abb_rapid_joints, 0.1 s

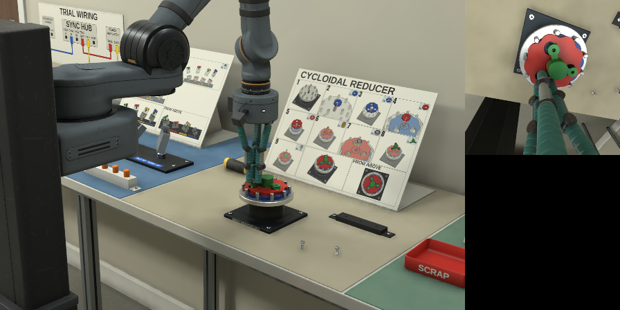R joints 23 -16 37 138 -2 6 -69, 460 -94 103, 0 0 -100, 87 -49 0, 8. Torso joints 891. Base. Camera -650 -1079 655, 69 65 -32, 69 -72 1
MoveAbsJ [23.1,-15.9,37.0,137.6,-1.8,6.1,-69.3], vmax, fine, tool0;
g_MoveTo 7.5;
Set_torso [891.1];
Set_base [0.0,0.0,0.0];

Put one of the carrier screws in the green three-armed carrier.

MoveAbsJ [23.0,-15.9,37.6,137.7,-1.7,5.3,-69.0], vmax, fine, tool0;
g_MoveTo 0.3;
